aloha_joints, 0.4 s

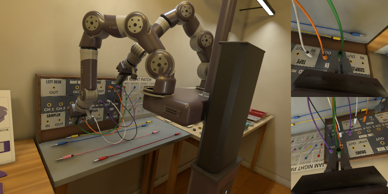R joints -58 29 6 108 108 -35 -61, 409 141 335, 64 1 -77, -1 100 1, 12. L joints 38 39 40 103 -36 -42 -3, 429 366 126, 64 0 -77, 1 100 1, 12. Torso joints 830. Base. Camera -372 647 456, 72 -66 -21, -65 -75 12
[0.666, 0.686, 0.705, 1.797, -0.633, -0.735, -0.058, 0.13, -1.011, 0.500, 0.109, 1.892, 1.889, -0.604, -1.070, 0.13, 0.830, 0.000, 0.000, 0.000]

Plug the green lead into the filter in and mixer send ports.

[0.631, 0.707, 0.680, 1.764, -0.619, -0.692, -0.019, 0.01, -1.011, 0.500, 0.108, 1.892, 1.889, -0.604, -1.071, 0.01, 0.830, 0.000, 0.000, 0.000]
